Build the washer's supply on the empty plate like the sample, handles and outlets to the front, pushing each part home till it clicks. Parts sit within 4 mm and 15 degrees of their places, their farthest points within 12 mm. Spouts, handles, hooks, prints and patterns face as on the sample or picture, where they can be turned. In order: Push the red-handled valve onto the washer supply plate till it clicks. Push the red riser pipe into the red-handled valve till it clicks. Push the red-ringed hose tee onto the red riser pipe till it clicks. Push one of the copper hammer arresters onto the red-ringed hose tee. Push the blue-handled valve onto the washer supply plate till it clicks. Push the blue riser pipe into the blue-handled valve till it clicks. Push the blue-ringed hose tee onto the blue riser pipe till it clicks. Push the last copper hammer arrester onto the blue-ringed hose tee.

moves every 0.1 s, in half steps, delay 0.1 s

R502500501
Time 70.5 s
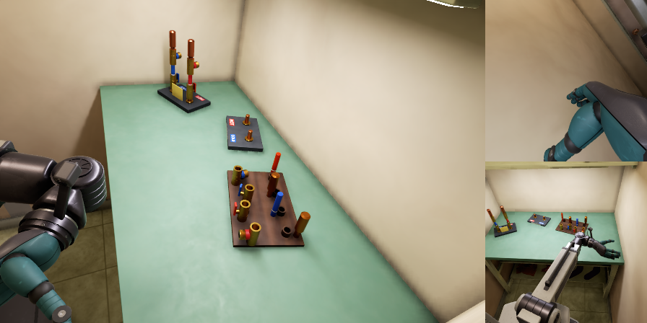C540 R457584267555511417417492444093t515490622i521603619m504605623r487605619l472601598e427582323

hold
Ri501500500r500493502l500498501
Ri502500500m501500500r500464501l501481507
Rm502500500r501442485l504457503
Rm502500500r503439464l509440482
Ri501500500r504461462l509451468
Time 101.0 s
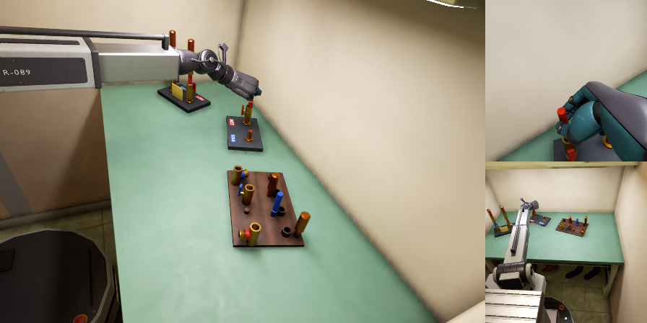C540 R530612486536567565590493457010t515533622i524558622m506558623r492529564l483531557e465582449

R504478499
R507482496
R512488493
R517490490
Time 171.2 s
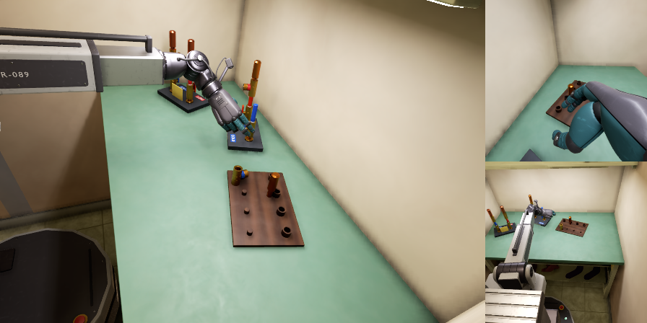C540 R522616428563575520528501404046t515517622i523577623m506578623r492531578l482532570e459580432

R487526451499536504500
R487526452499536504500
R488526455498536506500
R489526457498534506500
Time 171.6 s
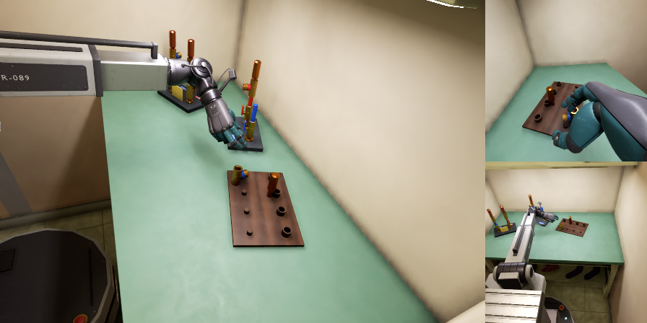C540 R519621417565576501501501400046t515517622i523577623m506578623r492531578l482532570e462584432

R489526459500534506500
R492524464501534504500
R496520472501532504500
R497516482501524504500
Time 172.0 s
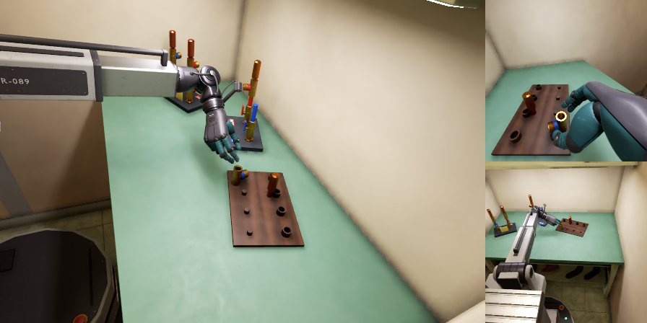C540 R516627408560578485475501403046t515517622i523577623m506578623r492531578l482532570e468587432

R498512491499518504500
R501506496499510502500
hold
hold
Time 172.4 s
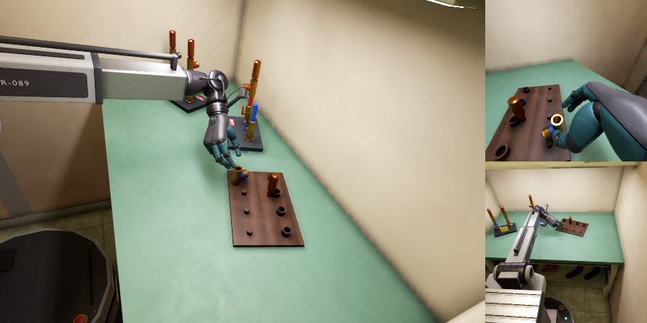C540 R515629405556580477462500408046t515517622i523577623m506578623r492531578l482532570e473589432

R509512490
R518522482
R519528485
R513530491
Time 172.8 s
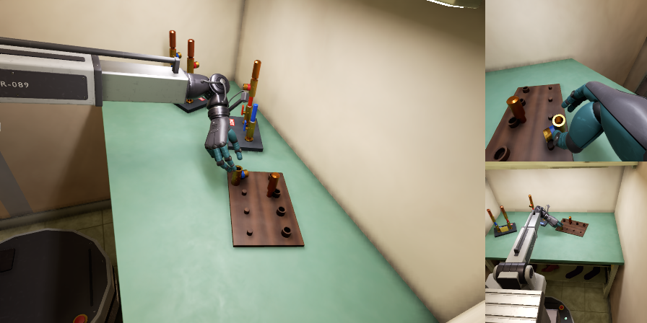C540 R517632403556580477462500408046t515517622i523577623m506578623r492531578l482532570e475591431

R506526495
R503520497
hold
hold
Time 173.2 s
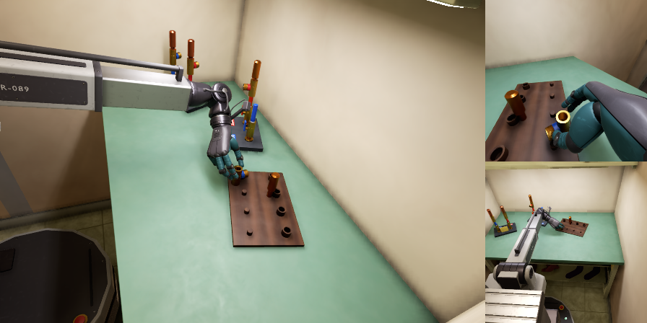C540 R519638402556580477462500408046t515517622i523577623m506578623r492531578l482532570e477596430

R500500500
hold
Rt500502500i500498500m500499500
Rt500505500i500495500m500495500
Ri500495500
Rt500505500i500494500m500495500
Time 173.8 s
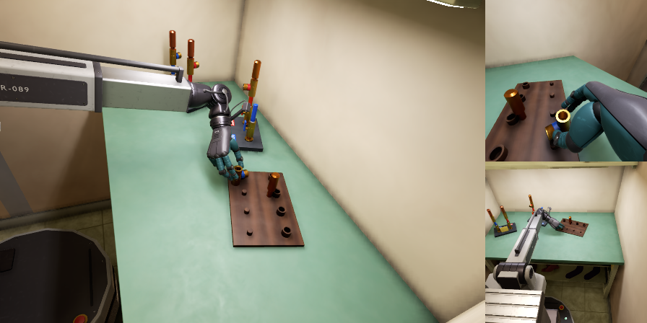C540 R519638402556580477462500408043t515519622i523575623m506577623r492531578l482532570e477596430

Rt500504500i500494500m500496500
Rt500504500i500494500m500496500
Rt500504500i500494500m500496500
Rt500505500i500494500m500496500
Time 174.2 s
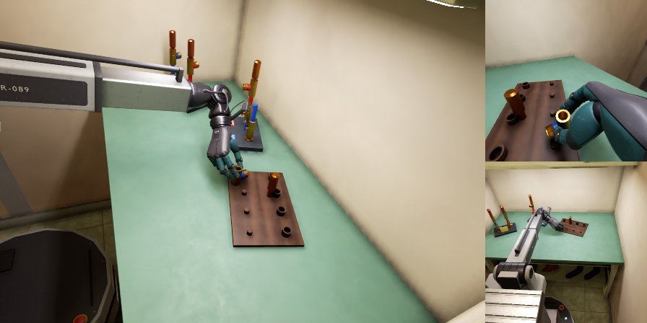C540 R519638402556580477462500408031t515524622i523568623m506571623r492531578l482532570e477596430

Rt500505500i500494499m500496500
Rt500505500i500494499m500496500
Rt500500499i500499500m500496500
Rt500500499m500496500
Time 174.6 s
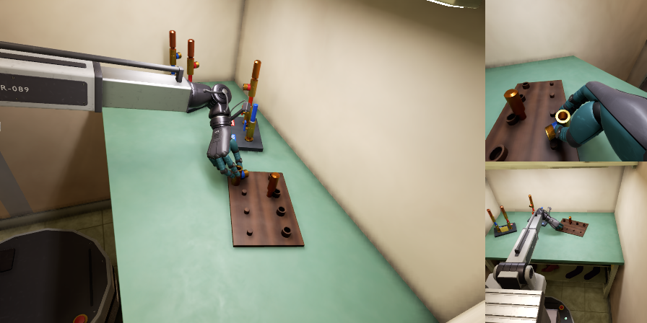C540 R519638402556580477462500408023t515527623i524563623m506566623r492531578l482532570e477596430

Rt500504499i500499500m501500500
Rt501511498i499496499m500498499r500500498l500500499
Rt502517496i499492499m500495498r500499496l501499496
Rt502519494i498490498m499492497
